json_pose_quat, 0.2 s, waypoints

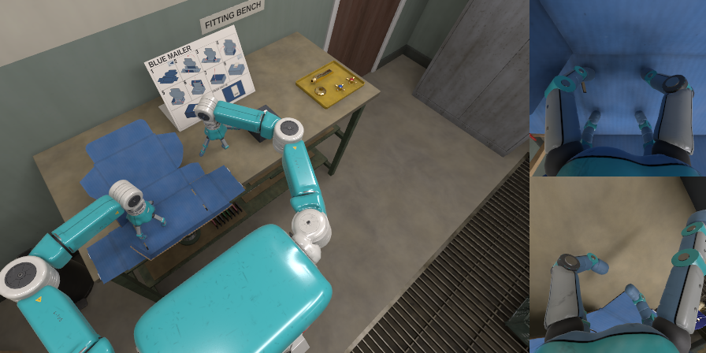R 582 -314 895, 1 -14 -99, -100 0 -1, 35, tips 0 -25 111, 96 0 108, 0 24 111, -91 0 113. L 465 72 855, 0 0 -100, 71 -71 0, 84, tips 0 49 123, 48 0 123, 0 -48 124, -48 0 123. Base. Camera -71 19 1820, 39 -35 -85, -63 -78 3
{"right": {"position": [0.582, -0.314, 0.895], "rotation": [0.045, 0.705, -0.706, 0.051], "gripper": 0.035, "thumb": [0.000, -0.025, 0.111], "index": [0.096, 0.000, 0.108], "middle": [0.000, 0.024, 0.111], "ring": [-0.091, 0.000, 0.113]}, "left": {"position": [0.465, 0.072, 0.855], "rotation": [0.001, -0.923, -0.384, 0.001], "gripper": 0.084, "thumb": [0.000, 0.049, 0.123], "index": [0.048, 0.000, 0.123], "middle": [0.000, -0.048, 0.124], "ring": [-0.048, 0.000, 0.123]}, "base": [0.000, 0.000, 0.000]}

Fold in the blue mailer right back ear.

{"right": {"position": [0.583, -0.310, 0.890], "rotation": [0.039, 0.705, -0.706, 0.047], "gripper": 0.036, "ring": [-0.094, 0.000, 0.110]}, "left": {"position": [0.465, 0.073, 0.843], "rotation": [-0.002, -0.924, -0.384, 0.003], "index": [0.049, 0.000, 0.124], "middle": [0.000, -0.049, 0.124], "ring": [-0.049, 0.000, 0.124]}}
